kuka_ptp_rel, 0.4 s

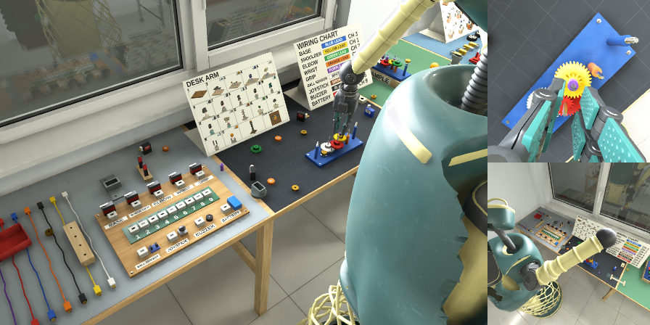R joints 124 19 19 112 -62 -29 -78, 672 -192 111, 0 0 -100, -74 -67 0, 20. Torso joints 703. Base. Camera -362 565 1017, 71 -25 -66, -33 -94 0

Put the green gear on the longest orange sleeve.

PTP_REL {A1 0.66, A2 -0.22, A3 0.53, A4 0.00, A5 0.97, A6 -0.72, A7 0.61}
GRIP(60.0)
